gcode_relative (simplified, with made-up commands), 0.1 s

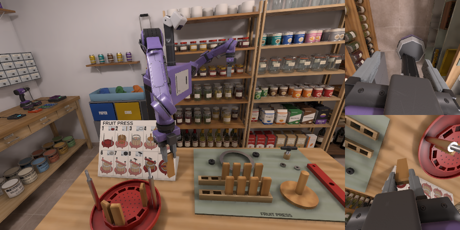R 344 -570 216, 1 1 -100, -48 -88 -1, 29. L 375 320 381, 0 0 -100, 22 -97 0, 94. Base. Camera 642 -1009 625, -48 78 -40, 87 49 -7

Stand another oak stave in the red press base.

T1 G91 G1 X-12.8 Y-14.2 Z6.0 A0.1 B0.0 C4.2 S1.2
